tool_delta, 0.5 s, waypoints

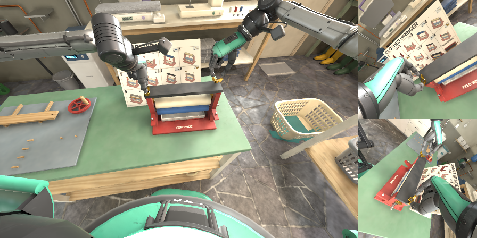R 151 306 432, 1 100 1, -100 1 -9, 12, tips 15 28 125, 15 66 125, 6 44 74, -10 40 66, -22 39 59. L -122 305 363, 2 100 -1, 9 -1 -100, 13, tips 15 -27 124, 15 -66 125, 6 -43 74, -10 -40 66, -21 -39 60. Base. Head 6 50. Camera 546, -1 82 58, 100 1 0

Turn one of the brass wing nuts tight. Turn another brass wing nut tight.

R500501521500501461500t500500500i500500500m500500500r500500500l500500500 L499499521501498462499t500500500i500500500m500500500r500500500l500500499 B500500500
